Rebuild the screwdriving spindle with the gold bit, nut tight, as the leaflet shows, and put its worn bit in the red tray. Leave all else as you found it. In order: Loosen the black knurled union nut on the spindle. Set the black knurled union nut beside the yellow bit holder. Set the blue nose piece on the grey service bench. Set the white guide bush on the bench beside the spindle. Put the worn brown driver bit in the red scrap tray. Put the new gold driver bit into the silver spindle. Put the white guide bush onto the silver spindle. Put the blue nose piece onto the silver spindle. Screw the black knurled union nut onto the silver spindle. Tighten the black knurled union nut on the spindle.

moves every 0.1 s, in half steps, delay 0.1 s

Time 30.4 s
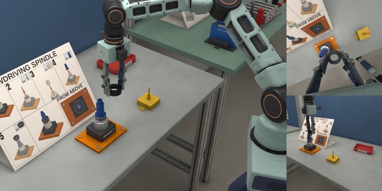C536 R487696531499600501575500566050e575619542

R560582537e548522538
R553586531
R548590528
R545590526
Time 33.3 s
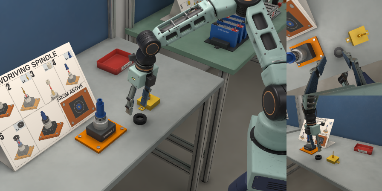C536 R501719536484598513568502573066e591616546

R466454451518488523500e501454463
R466452451518486524500e502458465
R466454453518486524500e501460463
R466454453516486523500
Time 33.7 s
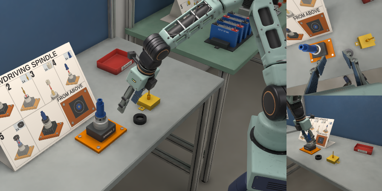C536 R494709526465591524560502580066e591606537

R465458457516488523500
R464466461516488525500
R462480470516488525500
R461496485516488523500e475508500
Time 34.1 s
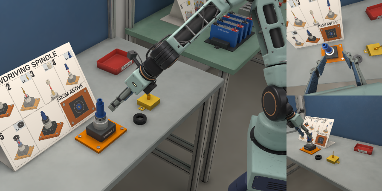C536 R486701517447579531552501586066e588600529

R460516497512490518500
R458536512506494509500
R463540517
R471534515
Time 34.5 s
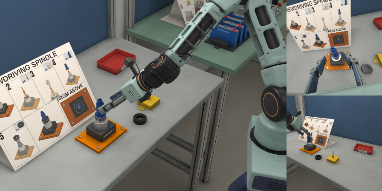C536 R476705517437570533546500589066e580607534

R484520510
hold
hold
R500500500
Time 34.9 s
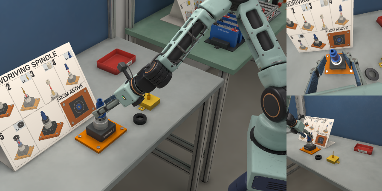C536 R473709519437570533546500589066e578610535

hold
R497502503500500500476
R493506506
R489508507
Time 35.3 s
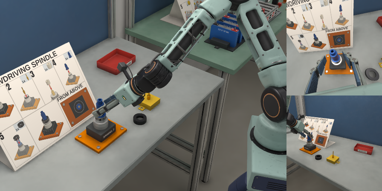C536 R473709519437570533546500589062e577610535

R490510509
R493506506
R497502503
hold
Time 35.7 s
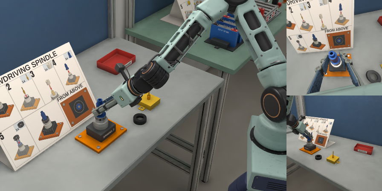C536 R471710520437570533546500589042e576612536

hold
R500500500500500500460
R500500500500500500460
R500500500500500500460
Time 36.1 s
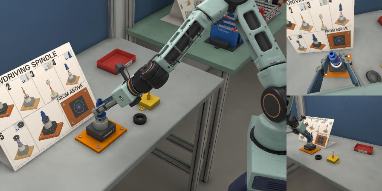C536 R471710521437570533546500589030e576612536

hold
hold
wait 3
R500494498
R500486498
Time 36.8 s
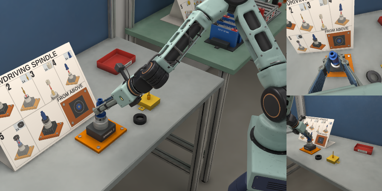C536 R471710521437570533546500589026e576611536

R498476499e509490496
R498466500
R500456502
R500450498500500502500
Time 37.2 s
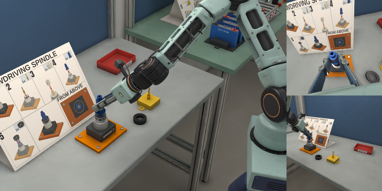C536 R471704520437570533546500589026e579607533

R500446500e526470481
R499448504500502500500e527474483
R506468527500508500500e522484491
R511494553500512500500e515496505
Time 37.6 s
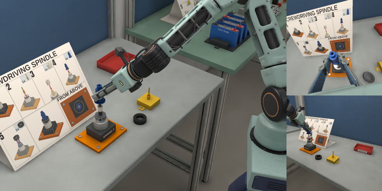C536 R471693521437570534547500588026e585602530

R514522569500512500500e509512519
R518544574500512500500e503524528
R518554576500514500500e500532533
R518554574500512500500e498534535
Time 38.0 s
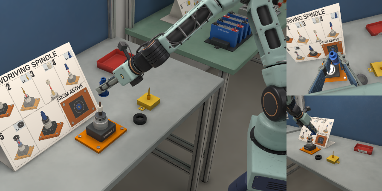C536 R474699536441570540556500583026e586606535

R518554574500512500500e500536535
R518554576500512500500e500538535
R518552574502512500500e502538533
R518554574502512500500e502542533
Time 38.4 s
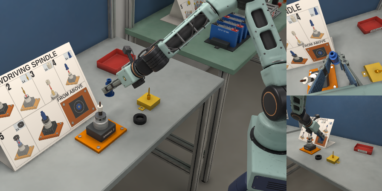C536 R478711553445570545563500578026e586614543

R517556570500512500500e499544531
R518560566500514500500e497548532
R512562551500512500500e490550529
R507560531500510500500e485548524
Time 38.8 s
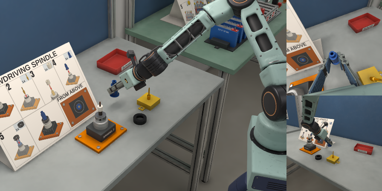C536 R482724568450570550570500571026e585625550

R506550515
R503536503
R500526500
R500520498
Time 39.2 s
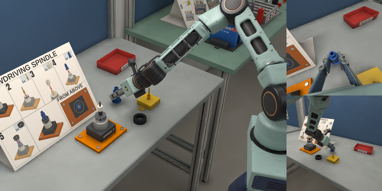C536 R482734571451570552573500569026e583632553

R500512498
R501508498
hold
hold
R501508498498500499519
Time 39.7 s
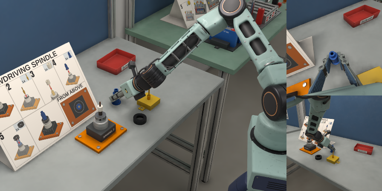C536 R482735571451570552573500569026e582632553

hold
hold
hold
hold
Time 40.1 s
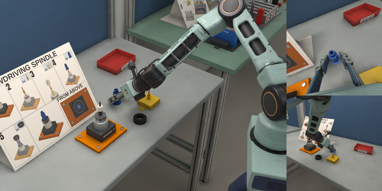C536 R482736571451570551573500569045e582633553

hold
R503494497
R510486489
R520472481
R528460473e524464488
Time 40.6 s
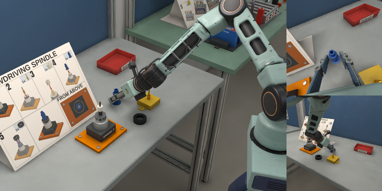C536 R484734569451570551573500569045e584629552

R529450458500498500500e527456483
R525446443500492500500e527448477
R520446429500488500500e522446472
R512446419500486500500e515448468
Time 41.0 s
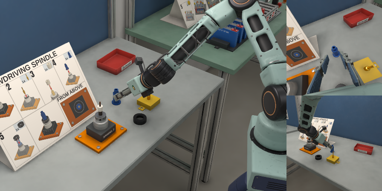C536 R490723559449570550570500572045e590618547

R506450414500488500500e508450463
R505450410500486500500e507450459
R501448411500486500500e504452458
R496448415500486500500e502456458
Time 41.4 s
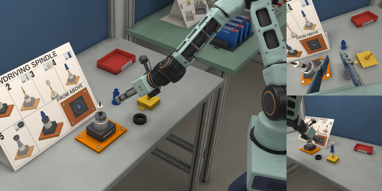C536 R492712540444570544562500578045e592607539

R483448413500486500500e498460455
R472446416500486500500e492464457
R455460433500484500500e479482472
R439482453500484500500e464506494
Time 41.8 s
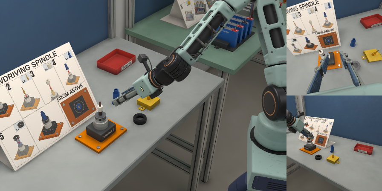C536 R487700521439570539553500585045e590600530

R438510480500488500500
R448532504
R461540516
R471534517499498502500
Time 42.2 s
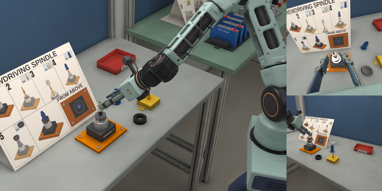C536 R475703518437570534547499588045e579607533

R484520510
R495508505
hold
hold
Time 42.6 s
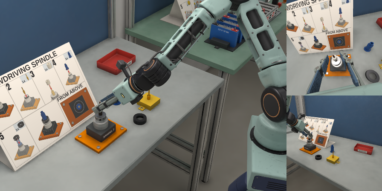C536 R472707520436569533547500588045e578610535

hold
R500500500500500500460
R500500500500500500460
R500500500500500500460
R500500500500500500462
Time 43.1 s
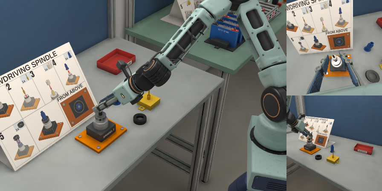C536 R472707520436569533547500588032e578610535

hold
hold
hold
hold
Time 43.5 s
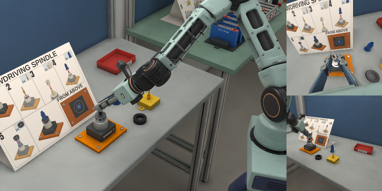C536 R472707520436569533547500588018e578610535

R500494500
R500486498
R500474498e510486491
R500462500e518480488
R500452502e524472482
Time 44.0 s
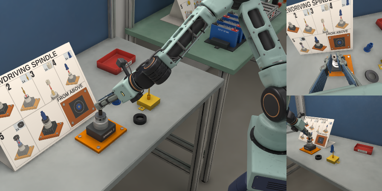C536 R472703520436569533547500588018e580607533

R495446497e524470478
R483462479500496500500e502484481
R468486460502492500500e475502490
R456516445502490500500e448522498
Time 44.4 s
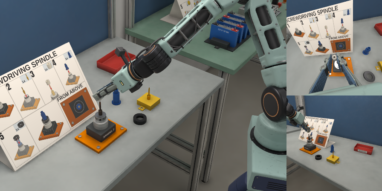C536 R469694517436570532545500589018e581603530

R453544439500490500500e433538502
R456560443500490500500e429548503
R460568446500490500500e431554504
R466572453500490500500e435558503
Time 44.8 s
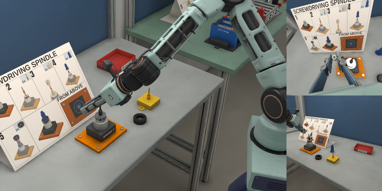C536 R459704504434570528538499592018e565613530

R468578454500490500500e436562501
R472580459498490500500e442564499
R475580463498490500500e449564500
R480578470500490500500e457564502
